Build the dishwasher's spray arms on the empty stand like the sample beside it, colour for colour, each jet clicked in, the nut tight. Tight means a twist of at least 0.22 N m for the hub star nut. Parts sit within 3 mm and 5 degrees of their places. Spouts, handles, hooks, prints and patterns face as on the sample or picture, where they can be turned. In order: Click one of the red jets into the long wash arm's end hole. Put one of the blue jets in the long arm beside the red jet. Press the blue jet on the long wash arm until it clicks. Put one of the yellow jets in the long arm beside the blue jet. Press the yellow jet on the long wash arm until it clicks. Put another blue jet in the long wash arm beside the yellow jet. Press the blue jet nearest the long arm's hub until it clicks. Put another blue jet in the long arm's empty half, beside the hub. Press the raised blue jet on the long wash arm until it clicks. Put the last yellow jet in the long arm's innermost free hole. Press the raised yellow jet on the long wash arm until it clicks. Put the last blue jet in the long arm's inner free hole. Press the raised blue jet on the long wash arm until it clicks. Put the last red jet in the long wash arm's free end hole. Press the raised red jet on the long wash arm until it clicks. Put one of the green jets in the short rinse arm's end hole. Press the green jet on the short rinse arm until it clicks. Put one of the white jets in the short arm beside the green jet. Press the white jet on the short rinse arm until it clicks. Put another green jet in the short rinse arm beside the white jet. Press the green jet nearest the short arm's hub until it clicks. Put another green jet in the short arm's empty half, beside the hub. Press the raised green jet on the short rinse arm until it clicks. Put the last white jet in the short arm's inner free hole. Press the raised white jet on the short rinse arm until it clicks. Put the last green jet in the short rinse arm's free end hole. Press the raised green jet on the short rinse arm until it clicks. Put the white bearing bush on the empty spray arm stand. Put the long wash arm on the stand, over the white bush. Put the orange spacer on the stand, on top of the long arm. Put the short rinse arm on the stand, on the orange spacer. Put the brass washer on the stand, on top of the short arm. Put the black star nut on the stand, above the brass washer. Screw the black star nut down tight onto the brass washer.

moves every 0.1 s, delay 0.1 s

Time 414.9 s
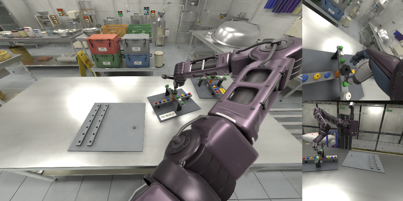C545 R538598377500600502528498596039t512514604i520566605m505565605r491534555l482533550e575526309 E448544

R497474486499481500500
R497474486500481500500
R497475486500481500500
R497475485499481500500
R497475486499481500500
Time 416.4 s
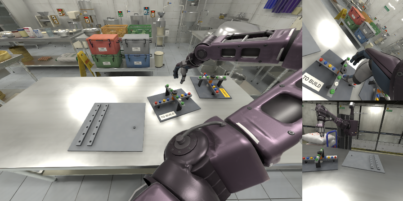C544 R536573363500600500465500594039t512514604i520566605m505565605r491534555l482533550e583515288 E448544

hold
hold
hold
hold
hold
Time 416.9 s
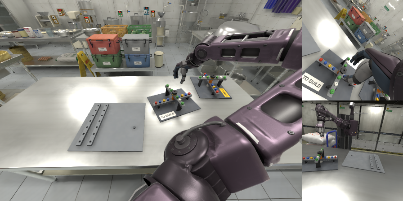C544 R536573363500600500465500594039t512514604i520566605m505565605r491534555l482533550e583515288 E448544

done
